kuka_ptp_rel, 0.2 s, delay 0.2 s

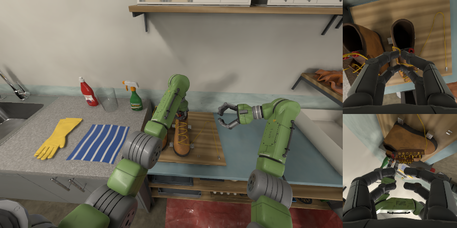R joints 25 17 52 53 121 -141 -139, 605 -200 275, 29 81 -50, -83 -4 -56, 16, tips 18 -16 131, 18 16 131, -18 15 131, -18 -16 131. L joints -20 40 54 18 37 -118 136, 684 -4 205, 26 -6 -96, -23 -97 -1, 0, tips 19 8 146, 18 -8 145, -18 -4 147, -18 6 147. Torso joints 669. Base. Camera 116 13 724, 74 4 -67, 6 -100 0

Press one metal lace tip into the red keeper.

R: PTP_REL {A1 0.01, A2 -0.06, A3 0.03, A4 0.04, A5 0.03, A6 -0.02, A7 0.01}
R: GRIP(16.2)
L: PTP_REL {A1 0.03, A2 0.10, A3 -0.07, A4 -0.04, A5 -0.01, A6 0.02, A7 -0.04}
L: GRIP(0.3)
L: SET_thumb({thumb_x 0.0, thumb_y 1.6, thumb_z 1.4})
L: SET_index({index_x 0.0, index_y -3.4, index_z 1.4})
L: SET_middle({middle_x 0.0, middle_y -3.5, middle_z 2.1})
L: SET_ring({ring_x 0.0, ring_y 3.2, ring_z 2.1})
